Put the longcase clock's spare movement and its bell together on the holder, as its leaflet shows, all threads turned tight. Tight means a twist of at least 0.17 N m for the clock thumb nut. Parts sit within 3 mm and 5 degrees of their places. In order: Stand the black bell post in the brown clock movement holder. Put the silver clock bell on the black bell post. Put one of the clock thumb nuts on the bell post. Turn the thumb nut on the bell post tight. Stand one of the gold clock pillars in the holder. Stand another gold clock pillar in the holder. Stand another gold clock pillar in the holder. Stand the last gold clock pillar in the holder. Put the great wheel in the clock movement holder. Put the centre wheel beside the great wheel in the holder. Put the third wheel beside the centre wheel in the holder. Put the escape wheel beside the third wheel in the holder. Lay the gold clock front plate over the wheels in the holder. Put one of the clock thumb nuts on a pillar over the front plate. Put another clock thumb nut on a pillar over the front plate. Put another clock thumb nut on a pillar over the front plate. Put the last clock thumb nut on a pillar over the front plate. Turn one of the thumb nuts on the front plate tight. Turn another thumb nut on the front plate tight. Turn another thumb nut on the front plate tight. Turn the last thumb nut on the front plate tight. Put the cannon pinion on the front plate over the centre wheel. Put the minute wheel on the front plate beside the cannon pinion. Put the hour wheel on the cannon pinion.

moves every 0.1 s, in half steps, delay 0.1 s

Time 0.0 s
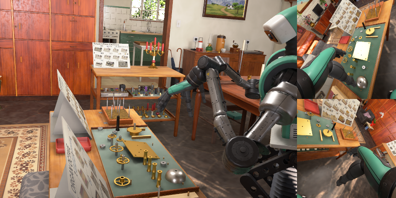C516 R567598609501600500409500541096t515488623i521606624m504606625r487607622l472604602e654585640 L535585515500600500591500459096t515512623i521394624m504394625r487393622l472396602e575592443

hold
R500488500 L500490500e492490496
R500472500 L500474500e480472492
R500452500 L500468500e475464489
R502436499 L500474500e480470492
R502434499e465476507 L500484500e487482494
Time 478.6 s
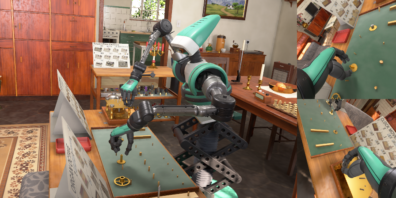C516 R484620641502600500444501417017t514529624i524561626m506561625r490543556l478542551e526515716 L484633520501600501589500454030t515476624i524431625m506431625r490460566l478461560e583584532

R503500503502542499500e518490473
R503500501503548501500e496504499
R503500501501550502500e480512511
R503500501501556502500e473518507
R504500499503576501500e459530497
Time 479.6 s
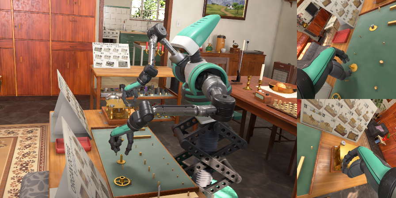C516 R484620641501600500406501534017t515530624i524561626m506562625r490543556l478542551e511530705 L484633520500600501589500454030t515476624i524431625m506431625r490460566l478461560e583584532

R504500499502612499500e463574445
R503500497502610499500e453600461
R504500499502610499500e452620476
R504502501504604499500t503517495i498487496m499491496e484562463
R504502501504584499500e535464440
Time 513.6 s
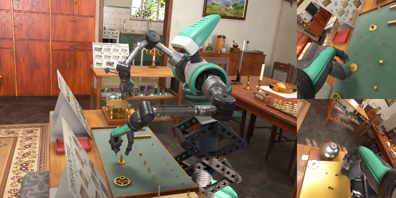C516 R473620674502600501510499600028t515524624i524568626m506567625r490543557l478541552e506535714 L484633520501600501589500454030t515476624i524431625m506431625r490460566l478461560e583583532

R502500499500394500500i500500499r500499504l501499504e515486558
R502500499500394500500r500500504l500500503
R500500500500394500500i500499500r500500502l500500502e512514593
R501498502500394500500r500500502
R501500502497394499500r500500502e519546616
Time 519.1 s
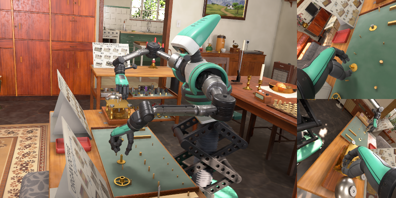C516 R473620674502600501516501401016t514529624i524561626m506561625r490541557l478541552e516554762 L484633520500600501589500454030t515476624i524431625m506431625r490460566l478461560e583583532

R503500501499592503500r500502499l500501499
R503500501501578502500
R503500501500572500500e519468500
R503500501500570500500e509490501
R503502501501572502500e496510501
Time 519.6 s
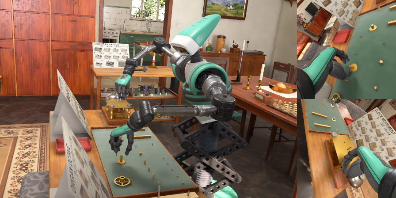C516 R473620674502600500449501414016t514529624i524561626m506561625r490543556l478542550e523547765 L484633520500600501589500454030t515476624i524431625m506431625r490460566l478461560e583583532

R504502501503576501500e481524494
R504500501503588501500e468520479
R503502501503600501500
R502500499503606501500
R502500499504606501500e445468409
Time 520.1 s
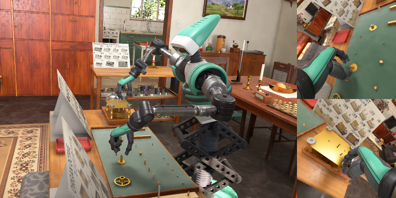C516 R473620674502600499404502472016t514530624i524561626m506562625r490543556l478542550e518549761 L484633520501600501589500454030t515476624i524431625m506431625r490460566l478461560e583583532

R502500499504606501500e448470399
R502500499504608501500
R503500501502608499500e464482396
R503500501502608499500
R502500499504606499500e474502416
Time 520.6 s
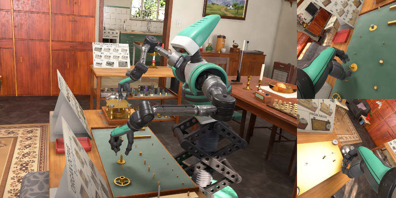C516 R473620674501600499422502562016t514530624i524561626m506561625r490543556l478542550e506543738 L484633520501600501589500454030t515476624i524431625m506431625r490460566l478461560e583583532

R504502499504606499500e482502426
R504500499502606499500t503515496i498489496m500493497r499500500e495486426
R502500499502604499500e500486441
R502500499502588499500e513468437
R502500499502566499500e531446427
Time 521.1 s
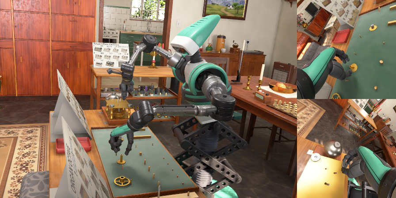C516 R473620675501600500506500600016t515529624i524561626m506561625r490543556l478542550e503542719 L484633520501600501589500454030t515476624i524431625m506431625r490460566l478461560e583583532

R502498499500536500500e529454446
hold
R500500500
hold
R502500499500500500500t501512497i498492498m500495499
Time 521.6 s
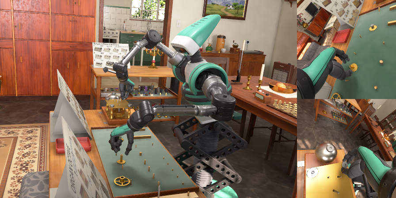C516 R473620675501600501536499593016t515529624i524561626m506561625r490543556l478542550e507534709 L484633520500600501589500454030t515476624i524431625m506431625r490460566l478461560e583583532

Rt500504499i499497499m500498499
R500500500t500499500i500501500m500501500
R500500500500498500500t500499500
R500500500500494500500t500498500i500502500m500502500
R502500499500476500500t500498500i500502500m500502500e497504516
R500498500500452500500t500495500i500507500m500507500r500499501l500499501e492510532
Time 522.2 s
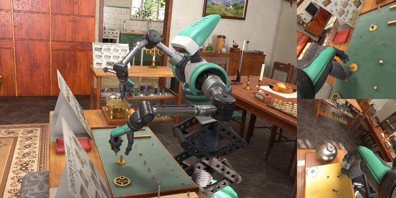C516 R473620674501600501533499595021t515527624i524564626m506563625r490543556l478542550e507534709 L484633520500600501589500454030t515476624i524431625m506431625r490460566l478461560e583583532

R501498502500424500500t500497500r500499502l501497503
R500498500500402500500t500499500m500504500r500498506l500499504
R502498499500392500500i499501500r500499504l501499503
R500498500500390500500l501500505e510498577
R501500502499390498500r500498503
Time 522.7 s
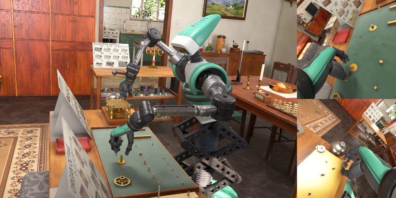C516 R473620674501600501448500585030t515524624i524570626m506569625r490541561l478539555e509532723 L484633520500600501589500454030t515476624i524431625m506431625r490460566l478461560e583583532

R501502502497390499500r500498503l500500504e510530606
R500498500498390501500r500499503l500500502
R502500499498390501500e525550620
R503500501498390501500r500501501
R501502502497392499500r500501501e541568613
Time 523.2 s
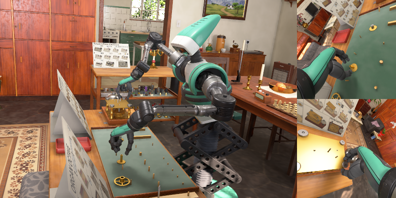C516 R474620674502600501401502512030t515524624i523570626m506569625r490539565l478539559e512539746 L484633520500600501589500454030t515476624i524431625m506431625r490460566l478461560e583583532

R499500503498394501500r500501501
R499500503498398501500
R499500503497406499500r500500501
R498500501497414499500
R498500501496418499500e501546516
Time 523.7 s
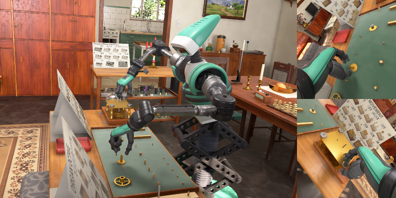C516 R474621674501600502435502424030t515524624i523570626m506569625r490540566l478539559e522554767 L484633520500600501589500454030t515476624i524431625m506431625r490460566l478461560e583583532

R498498501497418499500e490566509
R499500503497414497500e479570499
R499502503499406496500
R499500498499398496500
R501502497499392496500
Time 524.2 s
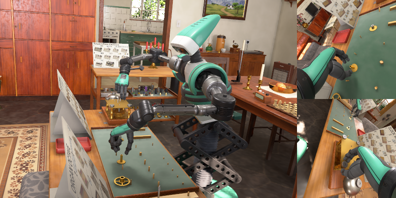C516 R473620675500600501501501400030t515524624i523570626m506569625r490540566l478539559e518565767 L484632520500600501589500454030t515476624i524431625m506431625r490460566l478461560e583583532

R501500497497390497500
R500500500499388498500
R500500500499388498500e443504409
R501498497499388498500e450490405
R501498497502390499500
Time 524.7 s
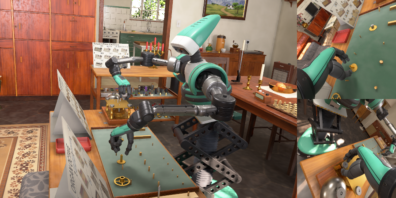C516 R473621674501600499589499455030t515524624i523570626m506569625r490540566l478539559e502570745 L484633520501600501589500454030t515476624i524431625m506431625r490460566l478461560e583583532

R500498500502390499500e469488413
R500500500502390499500e477472417
R500498500502400499500e488454430
R502498499503420501500e498446450
R501496502503450501500e502456468
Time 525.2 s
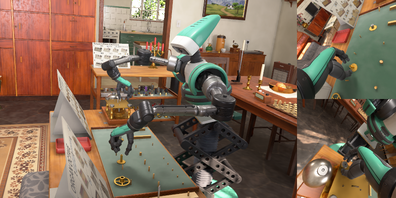C516 R473620674502600500591499541030t515524624i523570626m506569625r490540566l478539559e497562727 L484633520501600501589500454030t515476624i524431625m506431625r490460566l478461560e583583532

R501498502502478499500
hold
hold
Ri500498499m500499500
Rt500504500i500493499m500495500
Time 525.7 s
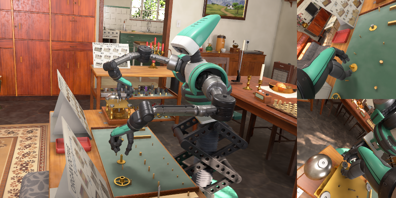C516 R473620674502600500587498550030t515524624i523570626m506569625r490540566l478539559e497559725 L484633520501600501589500454030t515476624i524431625m506431625r490460566l478461560e583583532

Ri500494500
Rt500504500m500495500
R500500500501502502500t500501500i500496500m500495500
Rt500499500i500494500m500495500
R500500500500506500500t500501500i500499500m500499500
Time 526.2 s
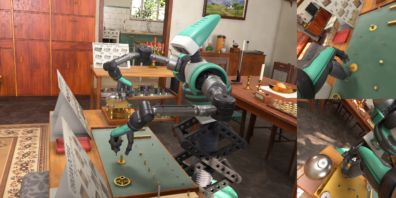C516 R473620674501600501587498549020t515527624i524563626m506562626r490540566l478539559e497559725 L484633520500600501589500454030t515476624i524431625m506431625r490460566l478461560e583583532

R500500500500524500500t501508498i499497498m500498498r500500499
R500502500500546500500t501515496i499494497m500495497r500500497l501500497
R498500501500574500500t502518495i499492497m500493497e506506536
R501500502500598500500t502514496i499493498m500494498r500500497
R501500502500608500500t503515496i499492498m499493498r500500497l501500498e522498575
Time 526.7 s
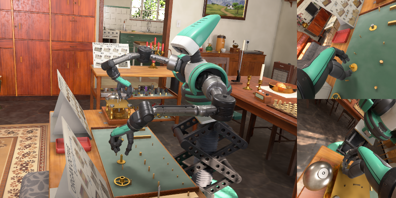C516 R473621674501600501600499501017t514529624i524562625m507561625r490540563l479539557e499561732 L484633520500600501589500454030t515476624i524431625m506431625r490460566l478461560e583583532

R501500502500610500500t504515496m499493497l501500498
R501498502500610500500r500500497l500500498e540492590
R501500502498610501500t505516495i498492497l500500498
R501500502498610501500r500501497l500500498e554486588
R503500503500610500500
